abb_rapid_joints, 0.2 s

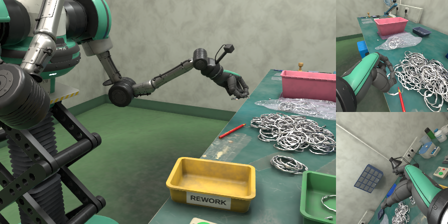R joints 70 21 -41 142 0 -103 138, 467 -27 482, 73 69 1, 69 -73 -7, 96, tips 15 -12 123, 21 106 124, 4 106 125, -13 107 122, -28 104 102. L joints 23 13 8 106 -16 -77 83, 598 403 89, 61 -10 -79, -18 -98 -1, 0, tips 19 -38 106, 20 -52 109, 6 -45 63, -10 -43 56, -22 -41 51. Torso joints 198. Camera 786 -670 385, -40 86 -31, 91 42 0
T_ROB_R: MoveAbsJ [69.7,20.8,-40.7,142.0,0.1,-102.8,137.6], vmax, fine, tool0;
T_ROB_R: g_MoveTo 96.0;
T_ROB_R: Set_thumb [14.9,-12.0,123.1];
T_ROB_R: Set_index [21.1,105.6,124.2];
T_ROB_R: Set_middle [3.9,106.3,125.3];
T_ROB_R: Set_ring [-12.6,106.7,121.6];
T_ROB_R: Set_little [-28.1,104.4,102.2];
T_ROB_L: MoveAbsJ [23.4,12.8,8.5,106.2,-15.8,-76.7,82.9], vmax, fine, tool0;
T_ROB_L: g_MoveTo 0.0;
T_ROB_L: Set_thumb [18.6,-38.2,106.4];
T_ROB_L: Set_index [20.1,-52.4,108.6];
T_ROB_L: Set_middle [6.5,-45.4,62.6];
T_ROB_L: Set_ring [-10.1,-43.4,55.8];
T_ROB_L: Set_little [-21.8,-41.4,51.0];
Set_torso [198.0];

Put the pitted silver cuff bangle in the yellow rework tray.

T_ROB_R: MoveAbsJ [69.8,20.7,-40.6,142.0,0.1,-102.8,137.5], vmax, fine, tool0;
T_ROB_L: MoveAbsJ [21.2,12.5,4.8,110.7,-12.7,-74.5,83.5], vmax, fine, tool0;
T_ROB_L: g_MoveTo 0.5;
T_ROB_L: Set_thumb [18.9,-48.3,100.3];
T_ROB_L: Set_index [20.9,-41.5,101.3];
T_ROB_L: Set_middle [6.5,-45.5,62.6];
T_ROB_L: Set_ring [-10.3,-43.7,55.6];
T_ROB_L: Set_little [-21.4,-41.4,51.1];
